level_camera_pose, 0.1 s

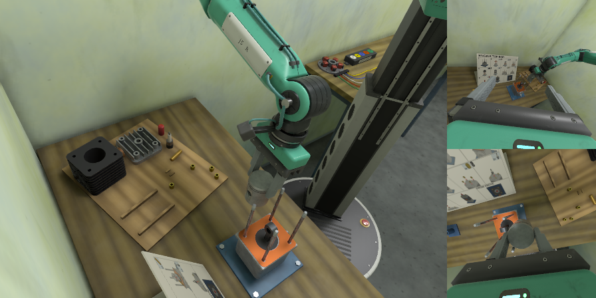R 137 511 397, -15 98 -11, -53 2 85, 53. L 538 233 184, -94 34 9, -1 -29 96, 110. Camera 754, 8 72 68, 99 -11 0
R534628349485598489447502585053 L634558296406534509499471596110

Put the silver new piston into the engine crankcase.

R536626347484598488443501582047
